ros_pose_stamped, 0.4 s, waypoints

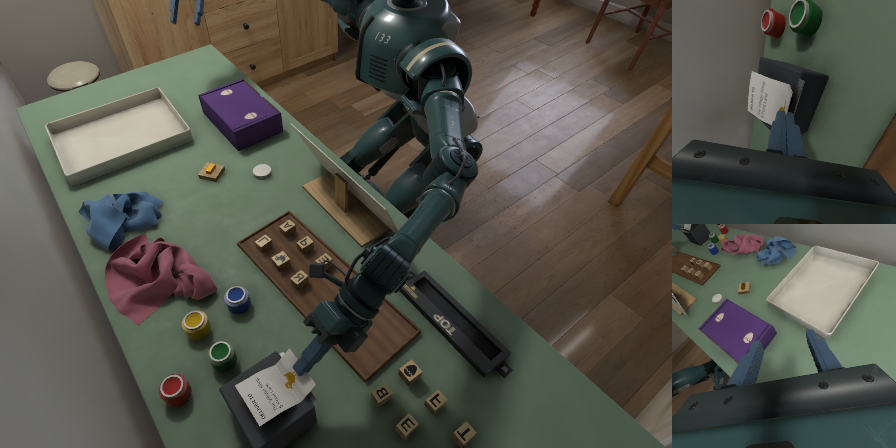R 571 -285 223, 38 66 -65, 87 -50 0, 60. L 562 743 99, 74 21 -64, -61 -18 -77, 0. Base. Camera 608 1038 788, -22 -61 -76, -94 35 -1
right_pose: {position: {x: 0.5712, y: -0.2852, z: 0.2230}, orientation: {x: -0.787, y: -0.454, z: -0.361, w: 0.210}}
right_gripper: {position: 0.0596}
left_pose: {position: {x: 0.5622, y: 0.7434, z: 0.0991}, orientation: {x: -0.723, y: 0.544, z: -0.259, w: 0.339}}
left_gripper: {position: 0.0000}
base: {forward: 0.0000, left: 0.0000, turn_left: 0.000}

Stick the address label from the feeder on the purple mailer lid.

right_pose: {position: {x: 0.5718, y: -0.2844, z: 0.2227}, orientation: {x: -0.787, y: -0.454, z: -0.360, w: 0.210}}
left_pose: {position: {x: 0.5641, y: 0.7439, z: 0.1088}, orientation: {x: -0.725, y: 0.547, z: -0.254, w: 0.334}}
base: {forward: -0.0001, left: -0.0001, turn_left: 0.000}
